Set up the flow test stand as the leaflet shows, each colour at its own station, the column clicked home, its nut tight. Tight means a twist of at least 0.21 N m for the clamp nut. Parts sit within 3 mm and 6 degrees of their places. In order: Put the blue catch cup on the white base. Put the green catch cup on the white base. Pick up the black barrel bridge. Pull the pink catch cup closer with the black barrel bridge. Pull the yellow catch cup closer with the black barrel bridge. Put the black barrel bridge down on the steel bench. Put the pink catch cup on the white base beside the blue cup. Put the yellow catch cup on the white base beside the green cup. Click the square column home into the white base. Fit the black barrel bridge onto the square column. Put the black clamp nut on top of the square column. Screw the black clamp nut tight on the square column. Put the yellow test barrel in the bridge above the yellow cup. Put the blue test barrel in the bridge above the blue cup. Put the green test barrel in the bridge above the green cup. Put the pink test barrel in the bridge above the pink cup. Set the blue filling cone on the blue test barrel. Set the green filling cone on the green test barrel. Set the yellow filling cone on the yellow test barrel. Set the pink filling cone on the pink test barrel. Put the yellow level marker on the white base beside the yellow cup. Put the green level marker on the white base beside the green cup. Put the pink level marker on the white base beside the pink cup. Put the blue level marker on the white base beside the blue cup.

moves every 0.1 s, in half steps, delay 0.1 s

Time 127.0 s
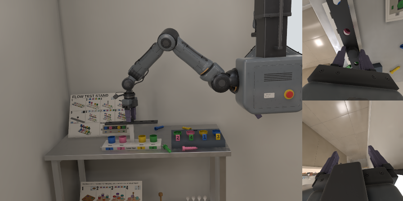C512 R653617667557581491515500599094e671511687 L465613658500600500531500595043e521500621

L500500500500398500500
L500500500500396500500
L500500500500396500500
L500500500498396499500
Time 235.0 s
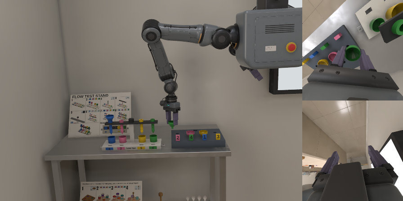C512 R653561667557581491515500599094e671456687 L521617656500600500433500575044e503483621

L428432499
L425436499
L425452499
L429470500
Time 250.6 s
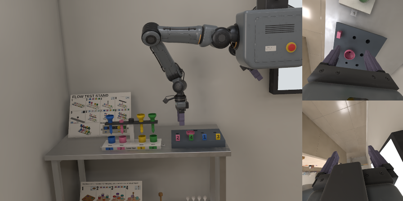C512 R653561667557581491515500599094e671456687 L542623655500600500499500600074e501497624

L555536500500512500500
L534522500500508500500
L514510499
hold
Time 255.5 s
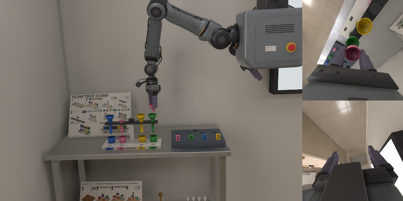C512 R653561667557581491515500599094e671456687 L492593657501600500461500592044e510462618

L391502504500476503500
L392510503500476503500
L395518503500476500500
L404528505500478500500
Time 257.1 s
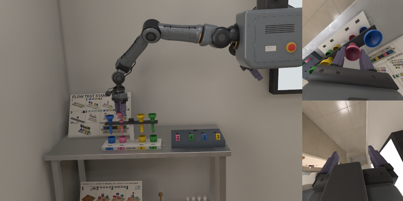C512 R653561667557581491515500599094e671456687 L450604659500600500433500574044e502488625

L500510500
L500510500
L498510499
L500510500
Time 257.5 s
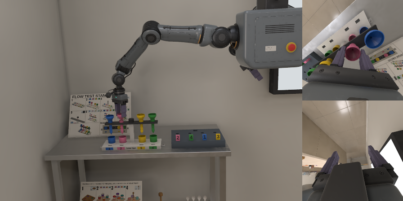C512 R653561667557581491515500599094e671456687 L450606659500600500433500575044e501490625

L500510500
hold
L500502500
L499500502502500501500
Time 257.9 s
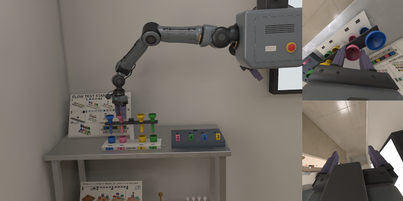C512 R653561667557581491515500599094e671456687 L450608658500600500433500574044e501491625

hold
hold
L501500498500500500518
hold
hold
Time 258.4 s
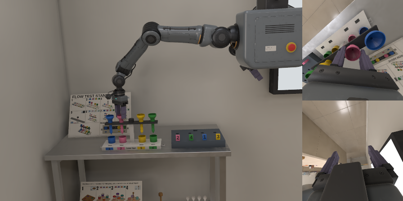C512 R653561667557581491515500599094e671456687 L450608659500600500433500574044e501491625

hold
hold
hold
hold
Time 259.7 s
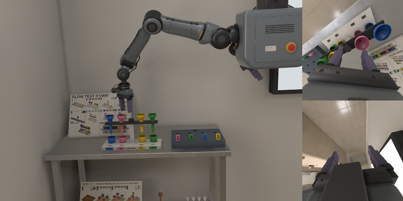C512 R653561667557581491515500599094e671456687 L464598656503600504428499569050e505474618

L609504483509482489500
L608504481511482491500
L608504481509484492500
L608502481509484492500
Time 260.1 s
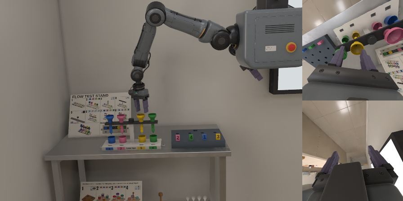C512 R653561667557581491515500599094e671456687 L488599652508599512419499559050e509466610

L608504481509482492500
L608506481509482492500
L605510482511484493500
L604514483511484493500
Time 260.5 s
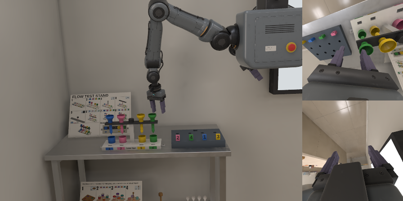C512 R653561667557581491515500599094e671456687 L509600649510598519413500549050e511463605

L602522482511484493500
L601530483510484495500
L601534483510484495500
L601536483510484495500
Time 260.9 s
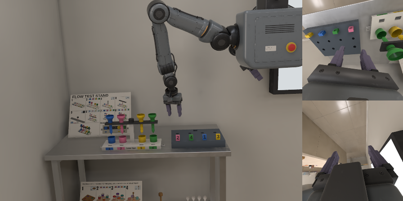C512 R653561667557581491515500599094e671456687 L534606645511595529407500536050e509469603

L599538482511484496500
L598538484511484496500
L600536485511484496500
L600536485513484498500
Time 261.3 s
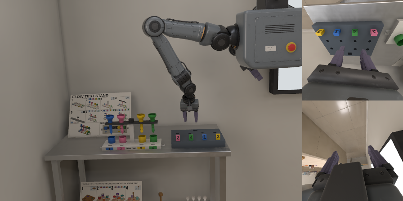C512 R653561667557581491515500599094e671456687 L556615641510592538403500524050e502490610

L595536484511484499500
L592536484511484499500e523694538
L590534484511484499500e546684492
L592536479511482499500e568678458
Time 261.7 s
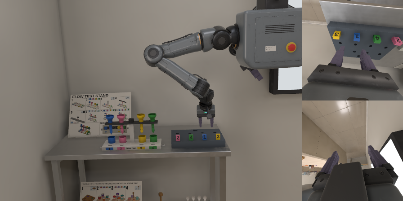C512 R653561667557581491515500599094e671456687 L575622638507589546401500514050e506528619

L578528482508484499500e564630447
L544516495504490501500e543568455
L514508502
L504502501503500500500
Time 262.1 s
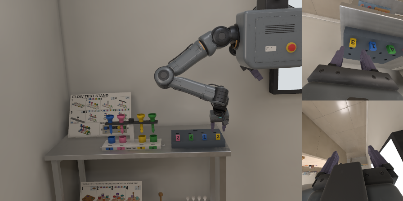C512 R653561667557581491515500599094e671456687 L587626636503587549400500506050e515547610

L502500501503500500500
hold
hold
L500508503
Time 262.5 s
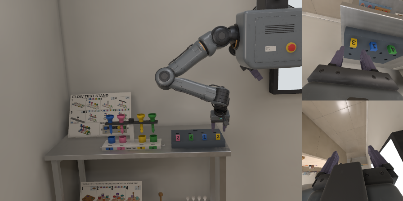C512 R653561667557581491515500599094e671456687 L587626636503587550400500506050e516547610

L500518506e500500497
L499530510e501500493
L499536510e502502491
L501534511e503502490
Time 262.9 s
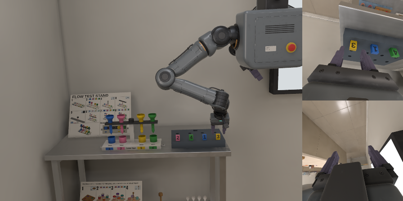C512 R653561667557581491515500599094e671456687 L587631637503587550400500506050e516547609

L501528508
L500520506
L499512504
L500506503
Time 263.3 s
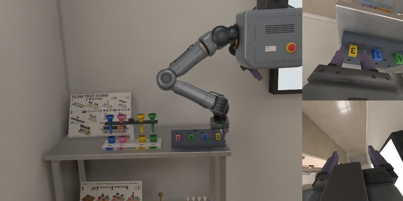C512 R653561667557581491515500599094e671456687 L587637639503587550400500506050e517548608

L500502500
hold
L500500500500500500466
L500500500
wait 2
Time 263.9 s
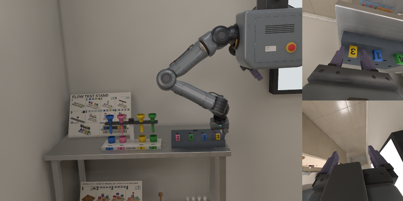C512 R653561667557581491515500599094e671456687 L587637639503587550400500506048e517548608

hold
hold
hold
hold
L500500500500500500493
L500500500500500500504
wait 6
L500492500
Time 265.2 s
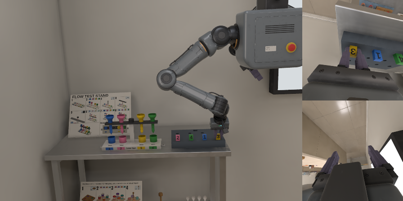C512 R653561667557581491515500599094e671456687 L587637639503587550400500506021e517548608

L500484500
L497474500
L492464501
L469456502
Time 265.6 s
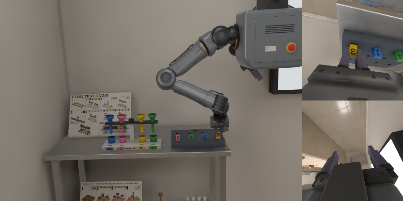C512 R653561667557581491515500599094e671456687 L587633639503587550400500506021e515546608

L445454503
L420458505
L401462505
L393466506
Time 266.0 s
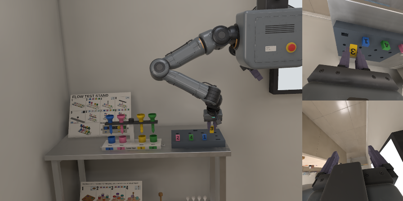C512 R653561667557581491515500599094e671456687 L573623640503587550400500506021e505524613

L393468506
L393468506
L393468506
L390470506
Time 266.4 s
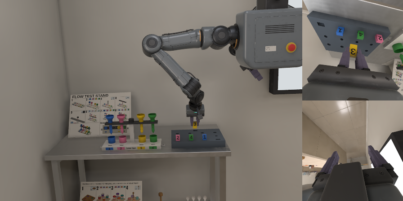C512 R653561667557581491515500599094e671456687 L549616641503587550400500506021e501496620

L391470507
L393468506
L391468504
L390470506
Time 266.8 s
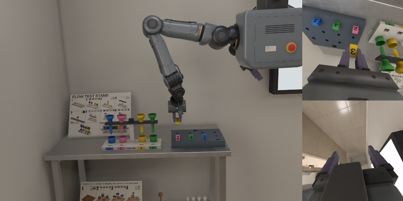C512 R653561667557581491515500599094e671456687 L525609642503587550400500506021e504477624

L391472507
L393480506
L397494504
L412526504
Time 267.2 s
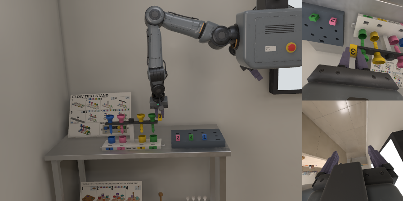C512 R653561667557581491515500599094e671456687 L501604643503587550400500506021e506472625

L428558504
L445584503
L453598502
L459602502
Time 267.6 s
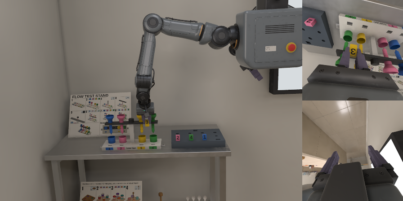C512 R653561667557581491515500599094e671456687 L486618644504586550400501506021e502489621

L465596501
L476572500
L484546500
L492522501
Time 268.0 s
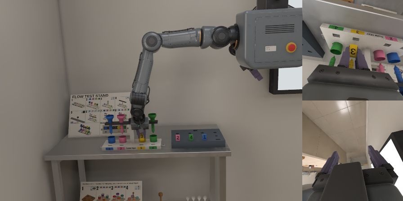C512 R653561667557581491515500599094e671456687 L479636644503586550400501506021e501505619

L497508500
hold
hold
hold
L501504498
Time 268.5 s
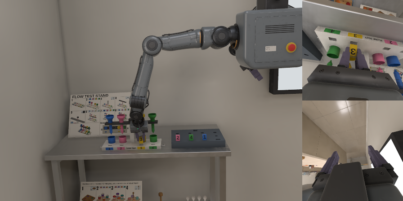C512 R653561667557581491515500599094e671456687 L479638644503587550400500506021e501506619

L501508498
L501510498
L500508500
L500508500
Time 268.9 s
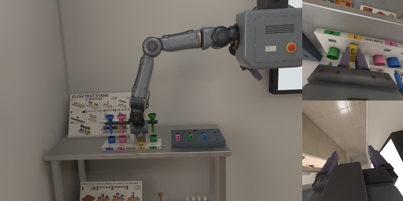C512 R653561667557581491515500599094e671456687 L479639644503587550400500506021e501508618

L500510500
L500510500
L500508500499500502500
L500508500
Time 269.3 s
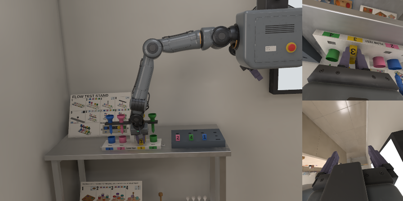C512 R653561667557581491515500599094e671456687 L479641644503587550400500506021e501510618

L500508500
L500506500
hold
hold
L500502500500500500517
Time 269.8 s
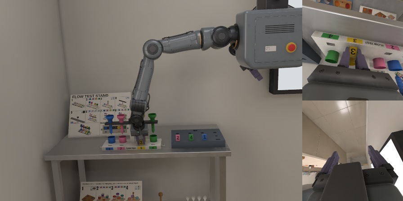C512 R653561667557581491515500599094e671456687 L479642644503587549400500506021e502511618

hold
hold
hold
hold
hold
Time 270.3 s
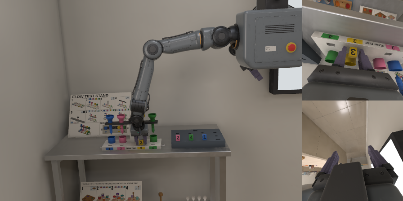C512 R653561667557581491515500599094e671456687 L479643644503587550400500506038e502511618

hold
hold
L500490497
L502480494
L505466491
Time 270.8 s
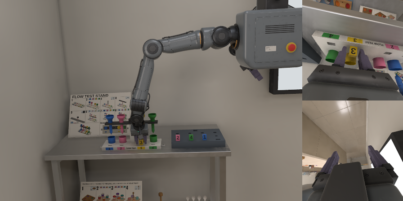C512 R653561667557581491515500599094e671456687 L479641643502587549400500506038e501509618

L515458489498500499512
L539462488
L564470489497500500500
L589478492494500500500
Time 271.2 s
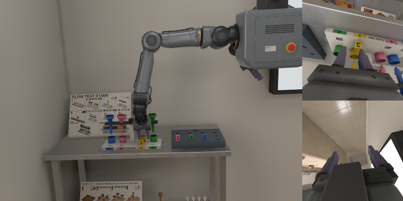C512 R653561667557581491515500599094e671456687 L487632641502588548400500506038e501499620

L600484496494500500500
L606488499496500499500
L608488497494500498500
L606488496493500499500
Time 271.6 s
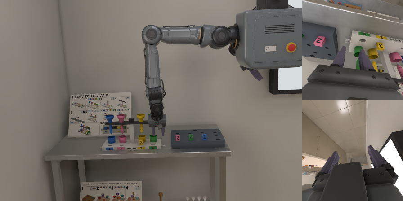C512 R653561667558581491515500599094e671456687 L507630640502589545400500505049e501494621

L606488496494502500500
L607492494494502500500
L606494496496500499500
L602496498496500499500
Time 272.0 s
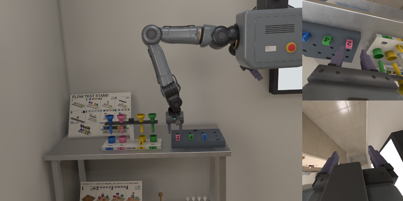C512 R653561667557581491515500599094e671456687 L530627639502591541400500506050e501494621

L593498495494500500500
L571498497496500499500
L544498498
L518500500
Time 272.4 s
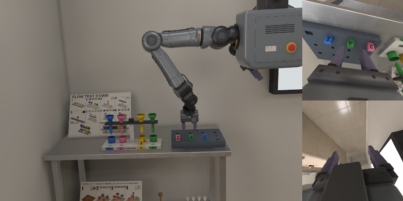C512 R653561667557581491515500599094e671456687 L549627639502593538400500506050e501502619

L506500500
L502500501500500500500
L500500500
hold
L499508502
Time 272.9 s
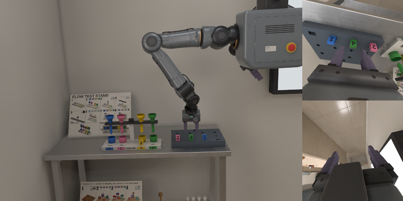C512 R653561667557581491515500599094e671456687 L550627639502593538400500506050e501503619

L499518504
L500528506
L499534507
L501534508
